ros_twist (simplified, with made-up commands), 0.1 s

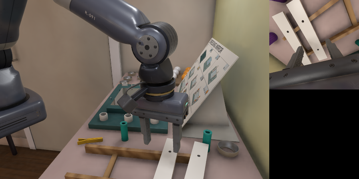R 230 -544 105, 5 -3 -100, -21 98 -4, 60. Base. Camera -58 -734 375, 68 63 -37, 66 -75 -5

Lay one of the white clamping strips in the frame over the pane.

twist: {linear: {x: -0.023, y: -0.036, z: -0.006}, angular: {x: 0.05, y: 0.19, z: 0.35}}
gripper: {position: 0.060}
cmd_vel: {linear: {x: 0.000, y: 0.000}, angular: {z: 0.00}}
